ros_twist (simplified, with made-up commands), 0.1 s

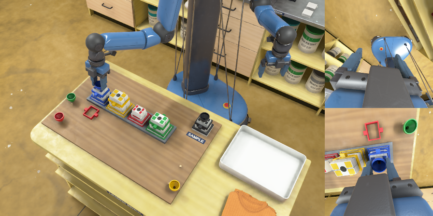R 192 -602 116, 9 -10 -99, -73 -69 1, 40. L 330 172 107, 0 0 -100, -19 -98 0, 94. Base. Camera 1173 -580 1188, -58 16 -80, 27 96 0

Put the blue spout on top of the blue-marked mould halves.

right_twist: {linear: {x: 0.000, y: 0.000, z: 0.000}, angular: {x: 0.00, y: 0.00, z: 0.00}}
right_gripper: {position: 0.054}
left_twist: {linear: {x: 0.000, y: 0.000, z: 0.000}, angular: {x: 0.00, y: 0.00, z: 0.00}}
left_gripper: {position: 0.094}
cmd_vel: {linear: {x: 0.000, y: 0.000}, angular: {z: 0.00}}
